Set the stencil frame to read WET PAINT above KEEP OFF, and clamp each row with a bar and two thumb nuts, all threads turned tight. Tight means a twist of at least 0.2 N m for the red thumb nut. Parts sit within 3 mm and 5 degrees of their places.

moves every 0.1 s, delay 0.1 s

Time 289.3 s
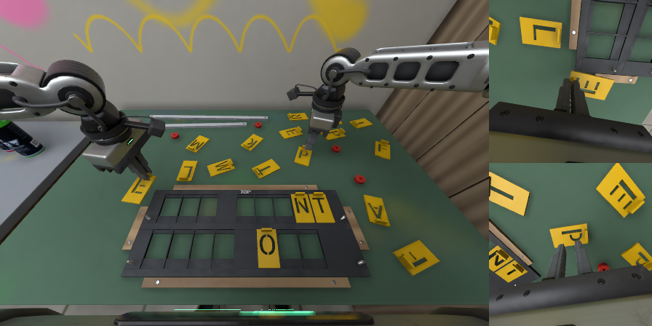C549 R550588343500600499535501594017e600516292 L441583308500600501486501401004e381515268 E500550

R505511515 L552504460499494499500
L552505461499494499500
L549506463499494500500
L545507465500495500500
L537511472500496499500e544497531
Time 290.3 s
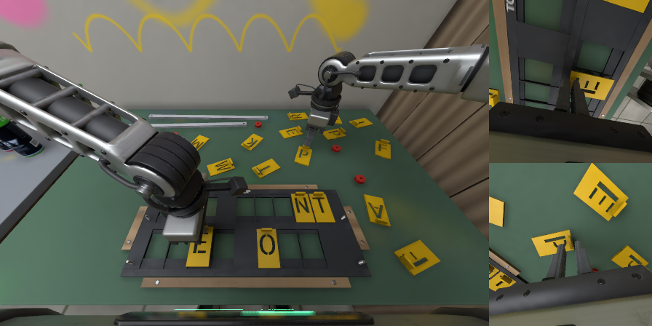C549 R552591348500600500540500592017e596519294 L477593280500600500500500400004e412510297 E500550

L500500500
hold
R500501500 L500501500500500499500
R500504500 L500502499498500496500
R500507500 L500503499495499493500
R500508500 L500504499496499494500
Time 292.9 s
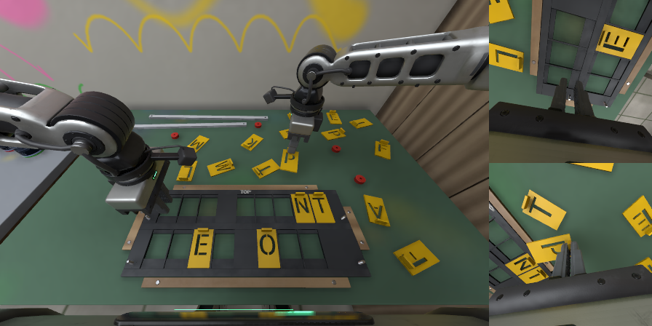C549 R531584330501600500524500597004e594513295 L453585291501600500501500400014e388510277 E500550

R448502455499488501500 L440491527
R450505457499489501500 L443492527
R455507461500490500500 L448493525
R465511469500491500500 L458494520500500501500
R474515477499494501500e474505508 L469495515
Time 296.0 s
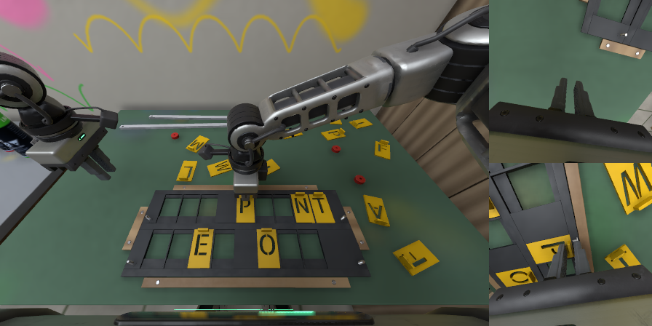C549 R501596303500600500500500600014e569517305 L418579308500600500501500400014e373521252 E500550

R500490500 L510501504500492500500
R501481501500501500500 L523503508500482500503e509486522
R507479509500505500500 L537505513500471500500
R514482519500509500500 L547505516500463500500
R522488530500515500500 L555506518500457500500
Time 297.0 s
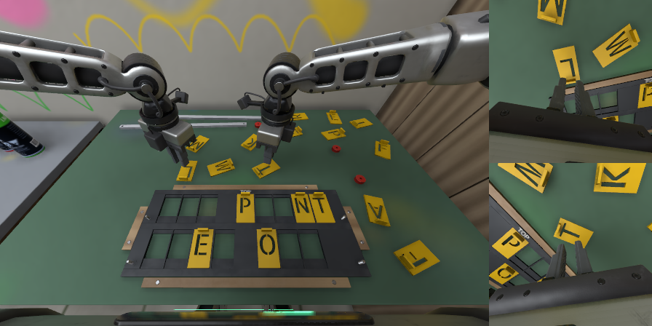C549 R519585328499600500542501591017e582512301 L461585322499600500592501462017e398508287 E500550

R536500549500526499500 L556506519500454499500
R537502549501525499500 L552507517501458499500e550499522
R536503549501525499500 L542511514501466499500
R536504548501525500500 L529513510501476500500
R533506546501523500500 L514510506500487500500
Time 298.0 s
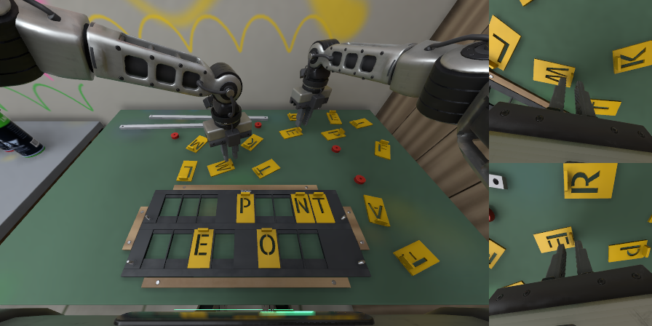C549 R551590371500600499594500534017e575524305 L490591332500600500592500540017e429510303 E500550

R499501501501500500500
R499500500
L500501500
L500506499
L500511499500501500500
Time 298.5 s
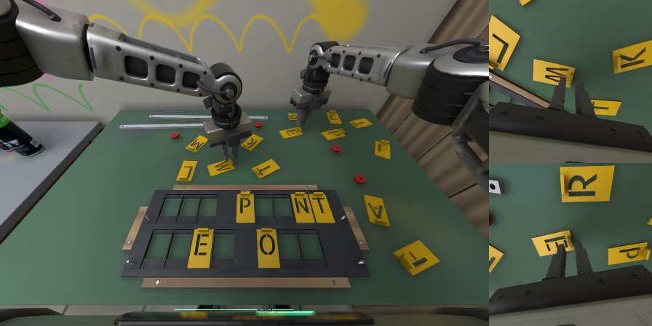C549 R552591373500600500595500532017e574525305 L490591332500600500592500540017e429510303 E500550

L501512499
L500510500
L500507500
L500505500500500500483
hold
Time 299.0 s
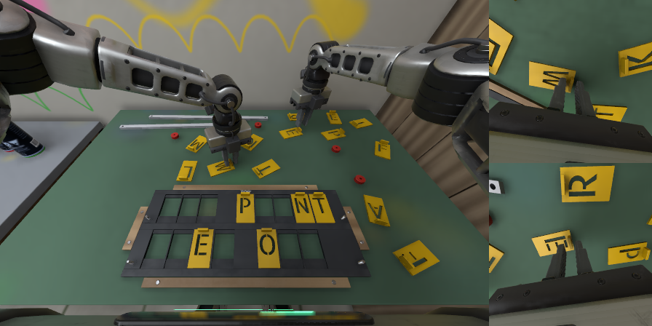C549 R552591373500600500595500532017e574525305 L490597331500600500592500539017e430513304 E500550

hold
hold
L500498500
L500485500
L499472499500499500500
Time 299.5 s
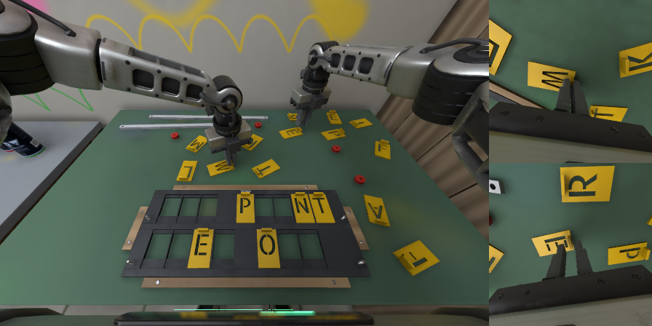C549 R552591373500600500595500532017e574525305 L490596331500600500592500539004e430513304 E500550

L491472494500492500500
L482480486500484500500
L470489478500474500500
L462494471500466500500
L456497466500460500500e460482474
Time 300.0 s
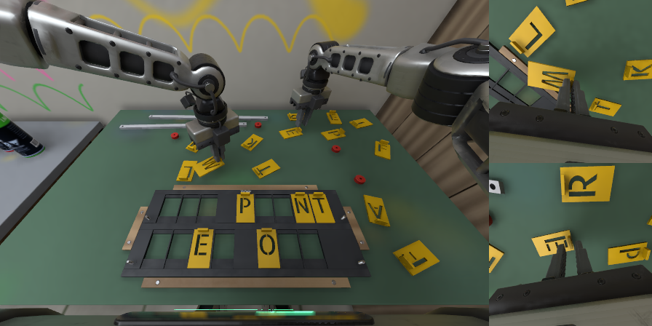C549 R552591373500600500595500532017e574525305 L480585324500600501577500564004e421504299 E500550

L453499464499457500500
L454502465499458500500
L458505468499462500500e457508470
L467510474499469500500e463517476
L476515482499478500500e472524484
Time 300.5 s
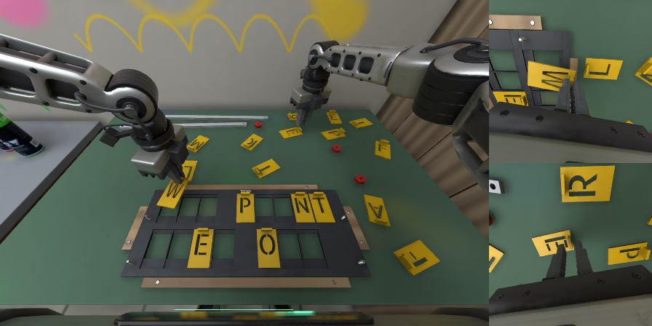C549 R552591373500600500595500532017e574525305 L459585308501600501521499598004e398500283 E500550

L487518491500488501500e484525495
L496517497500496501500e493522502
L500510500e498512503
L500504500
hold
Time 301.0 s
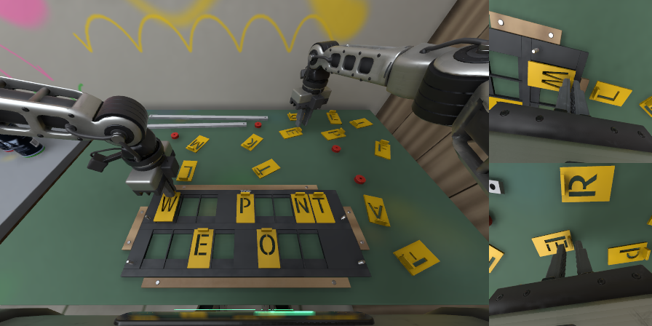C549 R552591373500600500595500532017e574525305 L453593303500600500500500600004e390511280 E500550

L500500500
R500501500 L500500500500500499500
R500504499 L501502500497500496500
R499507498 L502504499495500494500
R499508499 L502504500496500495500
R500508500 L500504500
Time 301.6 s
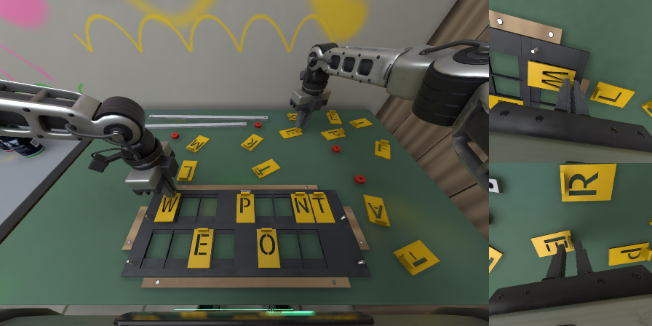C549 R552592372500600500595500532017e575526305 L453594303505600496500504600004e389513279 E500550

R500507500 L499503501
R500506500 L498502503501500501500
R500505500 L499501502503500503500
R500504500 L500502501504500506500
R500503500 L500502500504500505500
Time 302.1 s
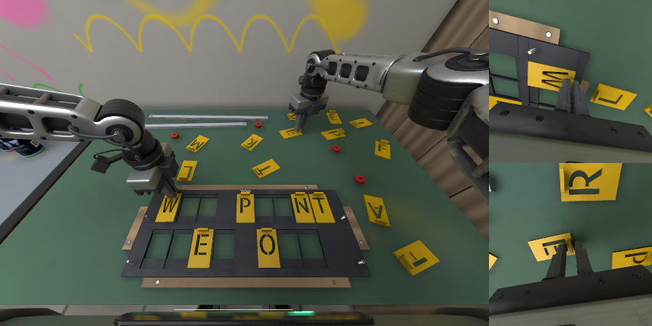C549 R552596372500600500595500532017e574528305 L453596303505600497500503600004e388513279 E500550

R500502501500500500483 L500502500502500503510
hold
hold
hold
hold
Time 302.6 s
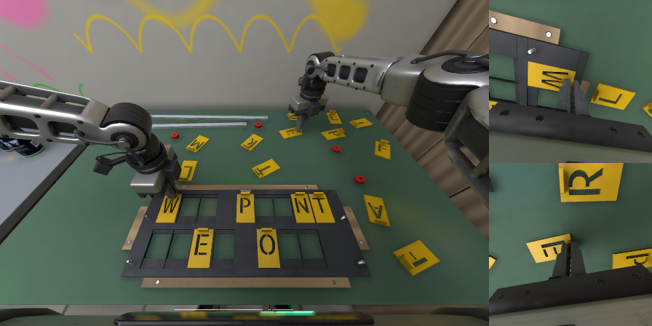C549 R552597372500600500595500532004e574528305 L453596303500600500500500600005e391512281 E500550

hold
R500498500 L500498500
R500485500 L500489500
R498472498 L498480500
R492471490500497500500 L489478501
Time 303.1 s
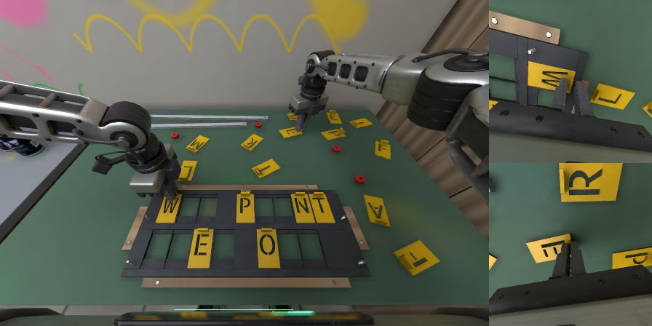C549 R551595372500600500595500532004e574527305 L453594303500600500500500600014e390512281 E500550

R483480481500493500500 L477480503
R472488470500488500500e515480493 L462483505
R462491461500484500500 L451485506
R456492454499482500500 L446487507
R454493451499481500500 L447488507
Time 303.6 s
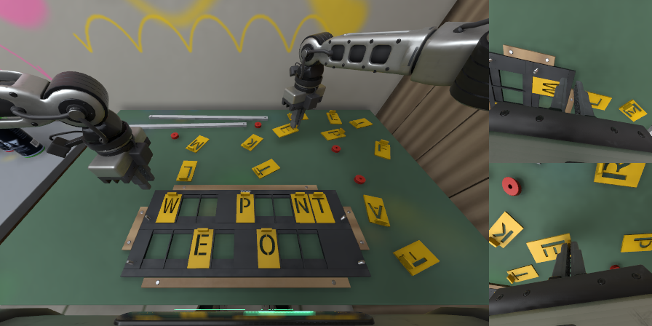C549 R540585360500600501588499547004e581517302 L438584305500600500500500600014e380513266 E500550

R453495450499481500500 L456490506
R452496450500481500500 L468492504
R452497450499481501500 L483496502
R452498450499480501500
R452500450499480500500
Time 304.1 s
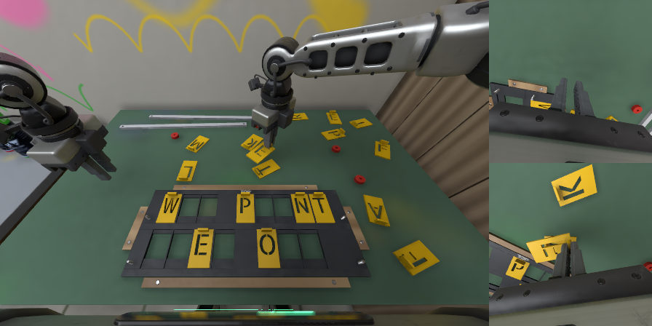C549 R515582334500600501566499575004e578511302 L418580308500600500500500600014e373519252 E500550

R452501450500481500500e465494506
R452503450500481500500e461494505
R453504449500480500500e457498504
R453506450499480501500e454501502
R453506451499481501500e451503499 L500500500
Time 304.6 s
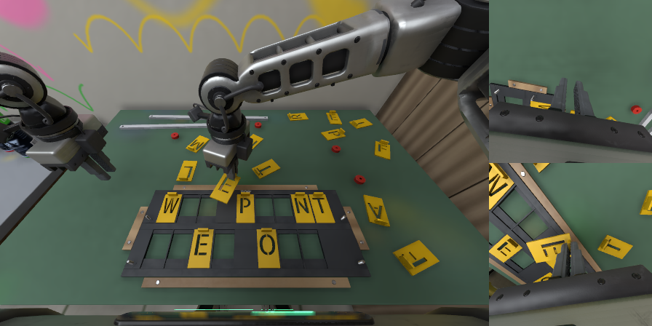C549 R490583307501600501535499594004e559509305 L418580308500600500500500600014e373519252 E500550

R455507453499482500500
R459508456500483500500
R468511466500487501500
R477515476500491501500
R487517488500495501500
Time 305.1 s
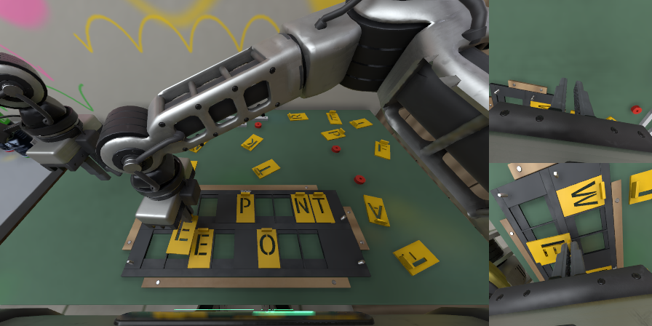C549 R469586285501600500506500600004e534511302 L418580308500600500500500600014e373519252 E500550

R496517496
R500510500
hold
R500500500
hold
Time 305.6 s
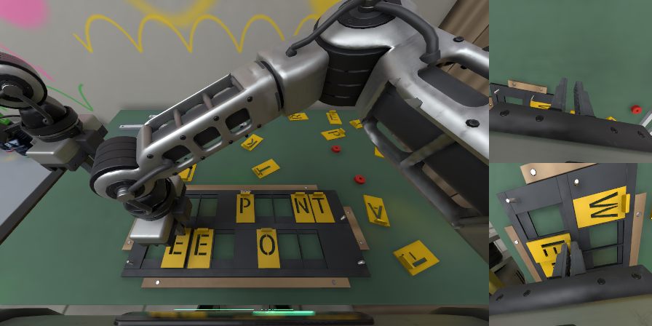C549 R465593280500600500500500600004e530515301 L418580308500600500500500600014e373519252 E500550

R501500500499500499500
R502502499497500496500
R502504499495500494500
R501504500496500495500
R500504501 L501500501500502500500
R499503501 L507501504500510501500
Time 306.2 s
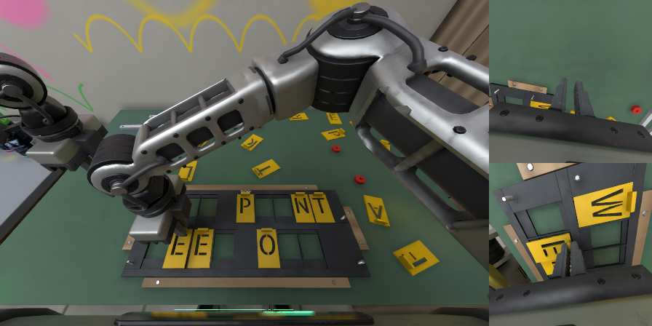C549 R465595280506600495500505600004e528517301 L418580308500600500500500600014e373519252 E500550

R498502502 L514501509500520503500
R499501502502500503500 L523502514501532505500
R500502501504500506500 L530503518502542506503
R500502500504500506500 L536504521504549506500
R500502500503500503510 L539503524505552506500
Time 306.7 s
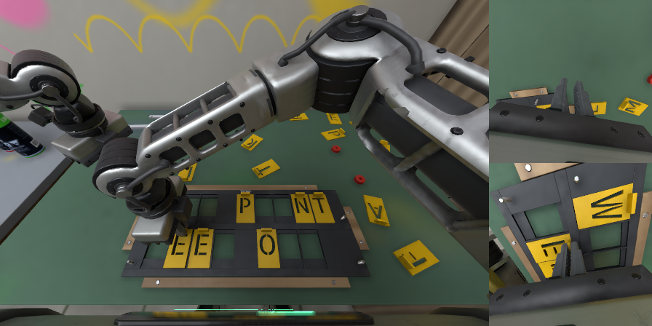C549 R465596280504600497500503600004e529517302 L425580312495600502535500594014e378514264 E500550

R500501500 L540503524506553505500e522491531
R500501500500500500500 L540503524507554503500e521491525
L541504524508554502500
L542504524508554500500
L543503524508554499500
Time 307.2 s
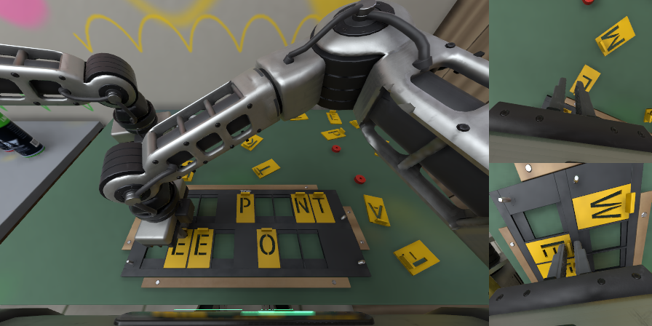C549 R465596281500600500500500600014e529516302 L449582326497598520599500514017e390510280 E500550

L544503523508553497500e512507515
L543503521508553495500e514508515
R500499499 L542502519507552494500
R500492499 L540502518505549494500
R500483500 L539502517504547494500e520527520
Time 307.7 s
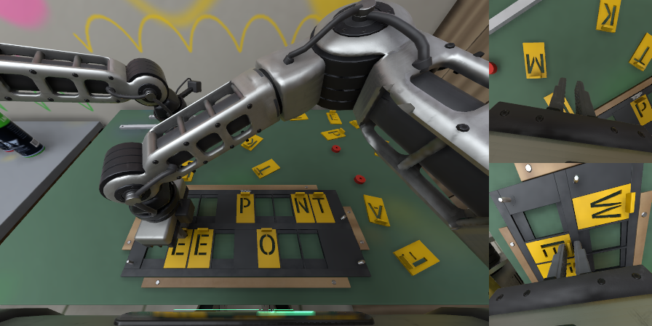C549 R465596280500600500500500600014e529516302 L472584337526594523567500426017e398514289 E500550

R507480503500506500500 L539502517503548493500e525542522
R517483506500514500500e509493501 L538503516502550492500e535553523
R529487511500523500500e529484505 L536504514500549492500e546546523
R539491515500532500500 L532505511499544493500e555527521
R546493516500538500503 L528505510499538494500
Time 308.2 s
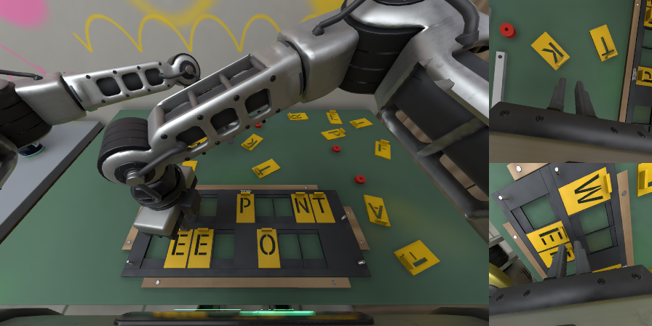C549 R472588283500600500519500598014e537510303 L492585346546589492484499401017e415535301 E500550

R553494517500545500500 L521509509499530496500
R560494519500550500500 L515512507499522497500
R563495517500553500500 L508509504500512498500
R564496514500554500500
R564497510499554499500e562488477
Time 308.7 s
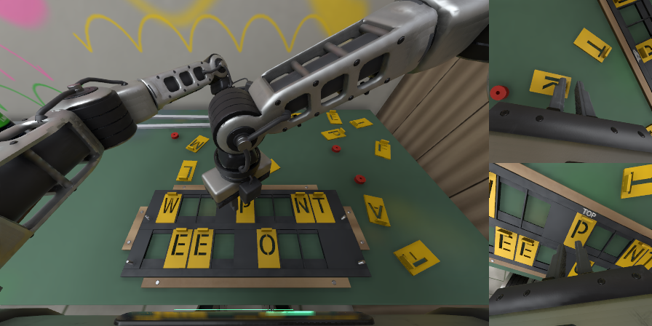C549 R500584292499600501586500551017e567502302 L503590349542584467439500421017e441539306 E500550

R564498508499554499500
R564500504500554499500
R564502500500554499500
R564503496500554499500
R565504493500554499500e556515445
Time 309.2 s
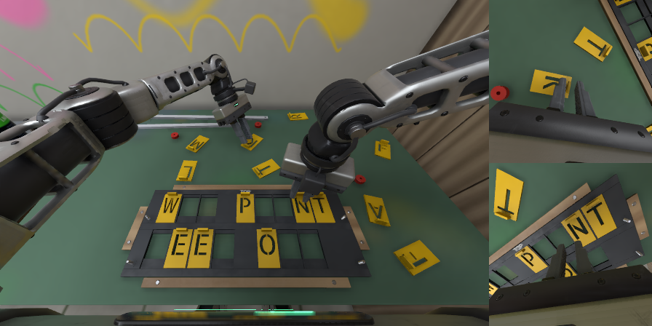C549 R534584295499600500590501456017e600500285 L503590350542585468439500421017e441539306 E500550

R565505489500554499500e554525436
R564506487500553499500e548538429
R559506486500549499500e537549428
R552507486499544499500e525556432
R543511488499535499500e511552445
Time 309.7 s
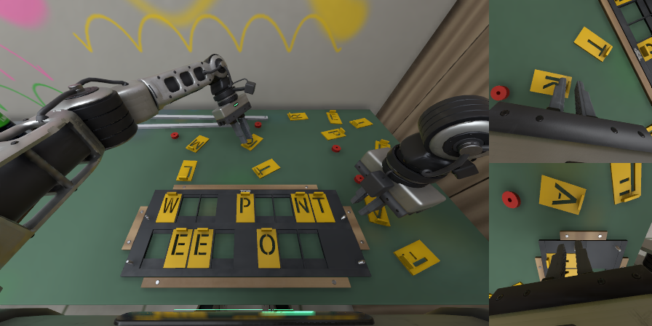C549 R567586289499600501515501401017e627518250 L502590350542585468439500421017e441539306 E500550

R534515491499527499500e504536459
R521511495499516498500e500515479
Re500502493
R502500501
hold
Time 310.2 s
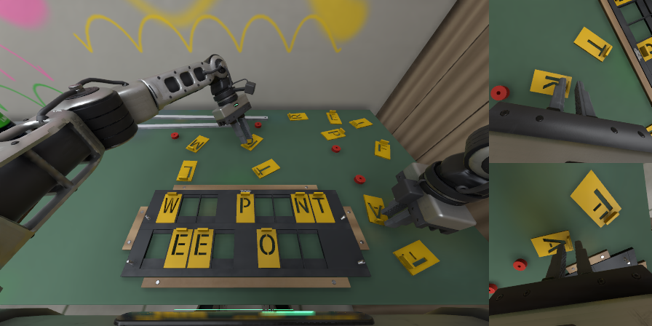C549 R581591285500600500473500404017e630534232 L502590350542585468439500421017e441539306 E500550

R501501500
R500505501 L500505500
R500511502 L500511500
R500512502 L500513500
R500510501 L500510500
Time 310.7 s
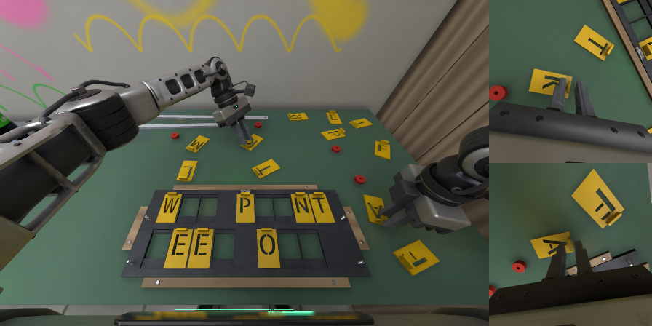C549 R582593286500600500474500404017e630533233 L502592350542585468439500421017e441540306 E500550

R500507500 L500507500
R500505500501500500483 L500505500500500500483
hold
hold
hold
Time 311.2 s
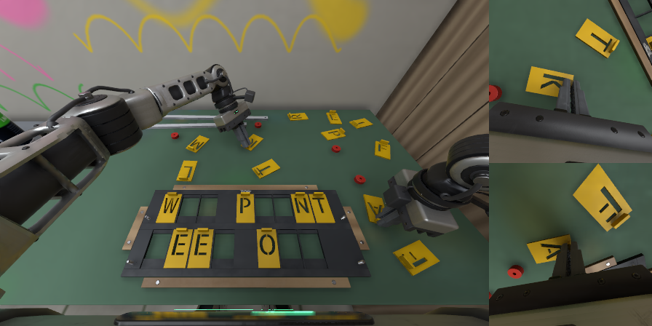C549 R582597286500600500474500403004e630533233 L502596350542585468439500421004e442542306 E500550

R500498501 L501499500
R500487500e501497500 L501487500
R499474500500499500500e500497500 L499474499500501500500
R494473501499491500500e500494506 L493472490500509500500
R487480504500481500500 L486479478500519500500
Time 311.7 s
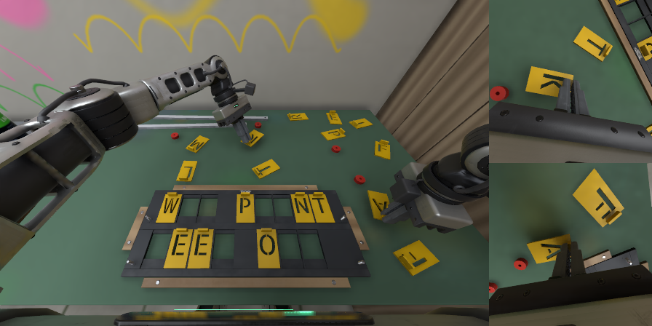C549 R581592286500600500474500403004e630532233 L502590349542585468439500421004e441539306 E500550

R478489506500469500500 L477486465500532500500
R471494507500459500500 L468491454500543501500
R466496508500452500500 L463494447499550501500
R463496509500448500500 L460495445499554501500e477482497
R463496509500447500500 L458497444499556500500
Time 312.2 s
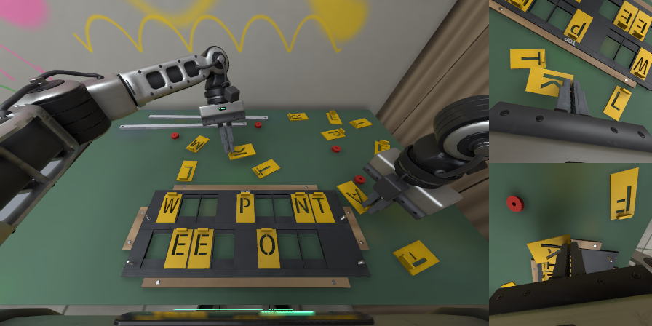C549 R567585289501600500543500410004e628523249 L487583327510585449402500481004e431536306 E500550

R463497510500447501500 L457498445499556501500e479461494
R462498510500447501500 L458501447499555501500e483463494
R463499509500447500500 L460501450499553501500e484468492
R463500509500447500500 L463504454499551500500e485480492
R463500510500447501500 L466505458499548501500e489488494
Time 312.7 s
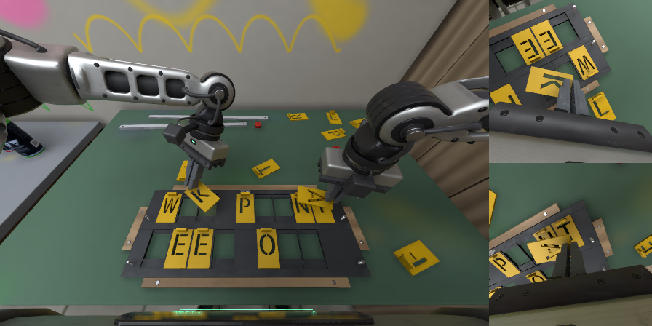C549 R549584294501600500597499477004e616513274 L468583302465585461424499566004e420520302 E500550

R463501510500446501500 L471505462499543501500e491495496
R463502510500446500500e467502532 L475505466499539500500e496492496
R463503509500447500500e467505529 L481509473499531500500e502489498
R463504509500447501500e466504525 L487514481500521500500e505495501
R465504509500449501500 L493517490500511500500
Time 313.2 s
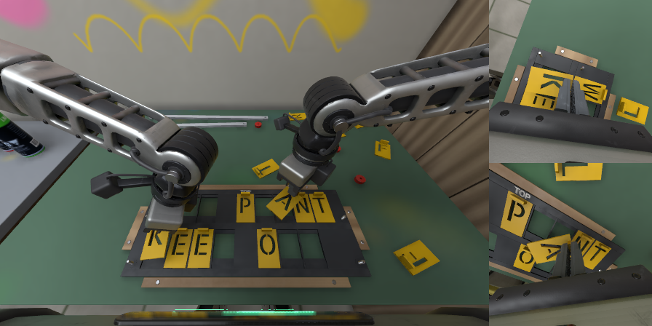C549 R527585299501600500566500575004e598511292 L453586282447585497494500600004e416514300 E500550

R467504509500453500500 L497517496
R474508507500462500500 L500511500
R481513505500472501500 L500504501500500500500
R490517503500484501500 L500500500
R496517501
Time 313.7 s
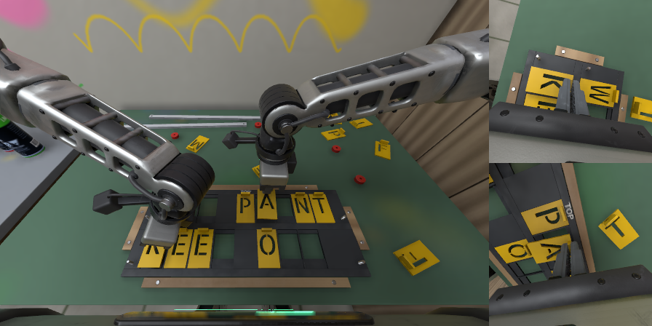C549 R513590303500600500502500600004e583515301 L451592280447585500500500600004e418517301 E500550

R499511500
hold
R501500500
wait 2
R500501500498500497500 L501502500497500497500
R501503500495500494500 L502504499495500493500
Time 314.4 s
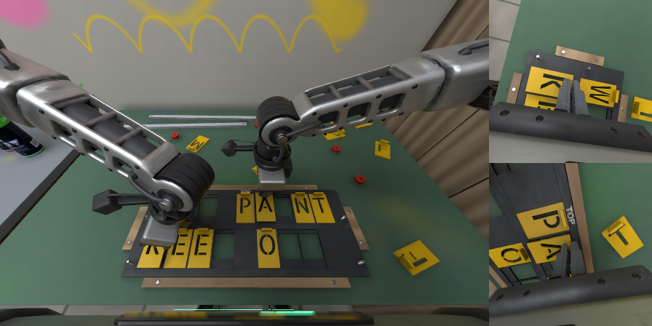C549 R513593303500600500500500600004e582518302 L451592280447585500500500600004e417517301 E500550

R500504500496500494500 L501505499496500494500
R500504500 L500505500
R499503501 L499503502
R498502502500500501500 L498501503
R498501502502500503500 L499501502502500503500
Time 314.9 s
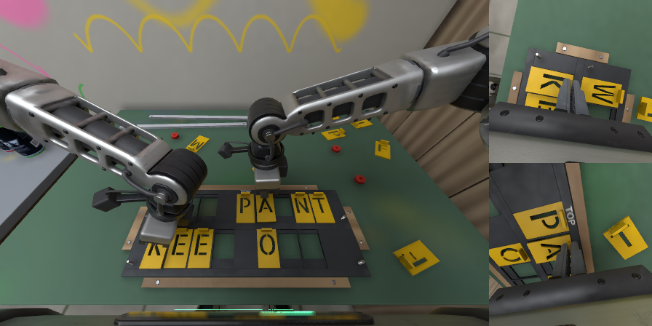C549 R513595303507600495500505600004e578518303 L452594280453588496500505600004e413519299 E500550

R500502501504500506500 L500502501504500506500
R500502500504500506500 L500502500504500506500
R501502500502500503510 L500502500503500503510
L500502500
hold
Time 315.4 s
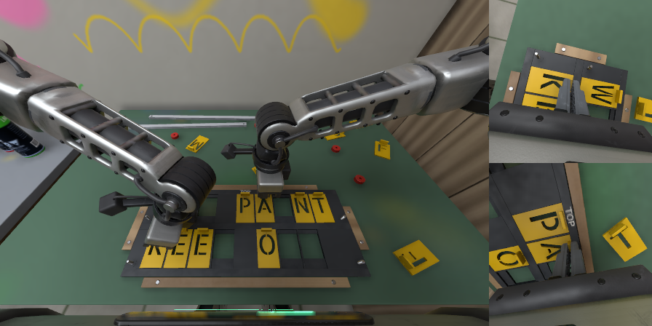C549 R512596304500600500500500600004e581519302 L451595280447585499500501600004e418519302 E500550

hold
R500499500 L500499500
R500491500 L500491500
R501481501e502488497 L501481500500499500500
R509479504500501500500e512485493 L504479501500491499500
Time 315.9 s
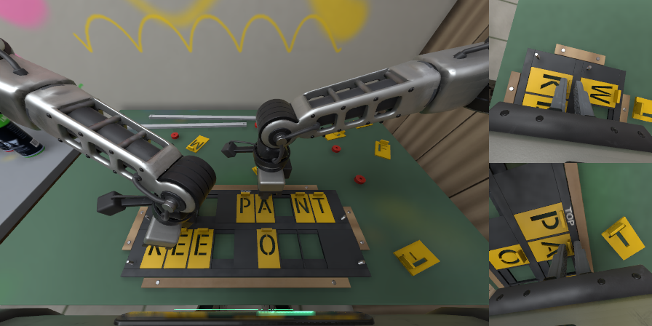C549 R513593304500600500500500600014e582519302 L452592280447585500500500600014e418518301 E500550

R521482509500503500500 L508484502500480498500
R535487517500505500500 L513491505500467497500e490496495
R546491522500506500503 L518495508501457496500e487498494
R554493525500507500500 L522497510503450495500e484501493
R557494527500508500500 L525498511504446495503e482503492
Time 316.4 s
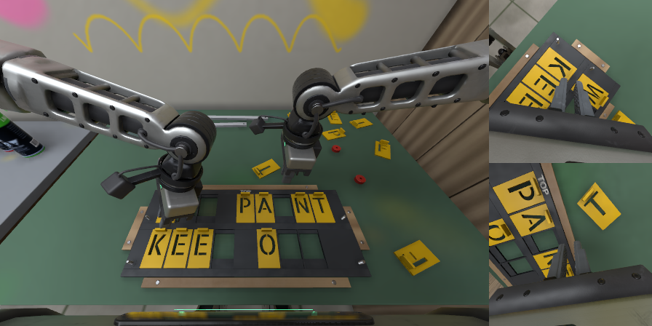C549 R529585311499600500508500600017e595514294 L458586283459588475448500585014e413514299 E500550

R558494528500508500500 L526498512505444496500e484503492
R559496528500508499500 L526499514505444497500e484501491
R560497528500508499500 L526499516506444498500e486499491
R560498528500508499500 L525499517506443500500e487497491
R559499529500508499500 L525498518506443501500e490494492
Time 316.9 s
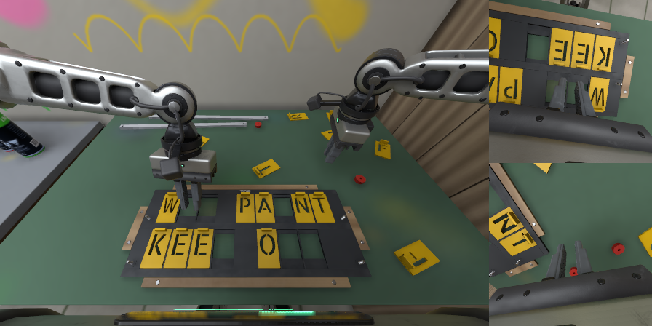C549 R561583326499600500522501597017e613516279 L472585290500592462400500499017e405515294 E500550

R559501529501508499500 L524499519506444502500e494491494
R560503528501508499500 L523500520506444503500e498487496
R560504528500508500500 L522500520505444504500e507484500
R558505528500508500500 L521500519503444504500e514481503
R556506528500508499500 L519500519502445505500
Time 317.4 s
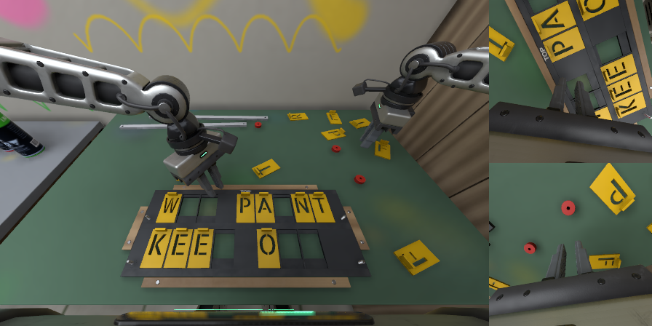C549 R589584340499600500535501594017e617519274 L483585300523596483441500419017e404510292 E500550

R554507527501507499500 L518501519501445506500
R551508526501507499500 L518501519500444506500
R542511521501506499500 L518502518499443506500e541479508
R531514516501504499500 L517502518498443505500e544482507
R517511510 L517502516497443504500e543487506
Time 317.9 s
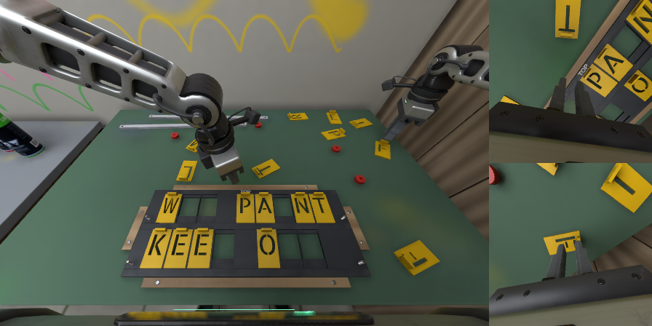C549 R619589353499600500548500588017e612523281 L494586311515599508547500412017e420499296 E500550

R505505505 L517502516496443504500
L518503515495443503500
L518504514494443502500
L518504513495446500500
L517503513495449499500
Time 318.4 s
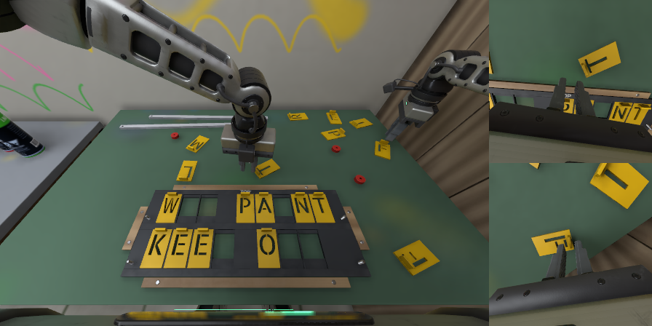C549 R622591355500600501549500587017e609526284 L503587319500600506600500497017e441496300 E500550

L514507510496458499500
L511512508497469499500
L506510504499483499500
L502504502
hold
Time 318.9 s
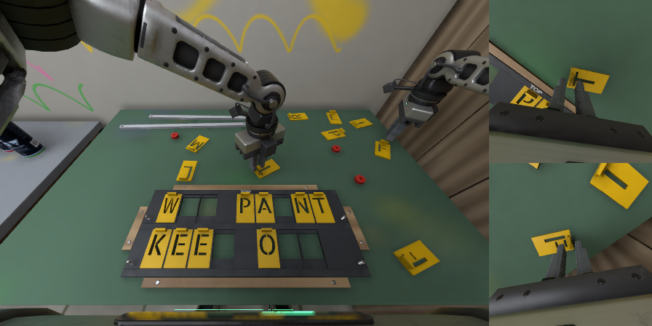C549 R621591355500600501549500587017e609526284 L509591323500600500585500552017e450500301 E500550

L500500500500500500500
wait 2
R500505500 L500504500
R499511500 L500510500
R499513500 L500512500e505504501
R500511500 L500511499
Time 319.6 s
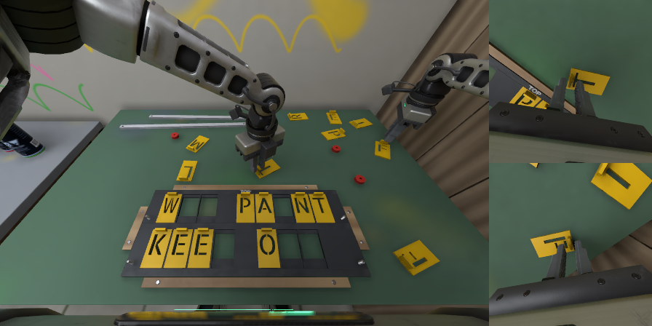C549 R622592355500600500549500587017e609527285 L509592323500600500585500552017e451501302 E500550

R500508500 L500507500
R500505500500500500483 L500505500500500500483
hold
L500501500
hold
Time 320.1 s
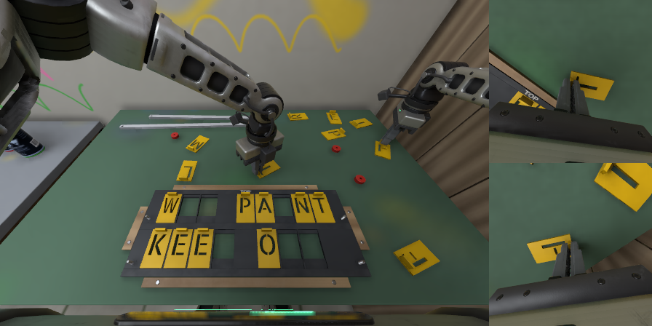C549 R621597355500600500548500587004e609528285 L509597323500600500585500552004e452503302 E500550

R500500500 L500500500
R500488500 L500489500
R500474500 L500475500500501500500
R492470494500499500500 L496472497500508500500
R483478487499498500500 L491479494500517500500
R471486477499496500500 L485489491500528500500
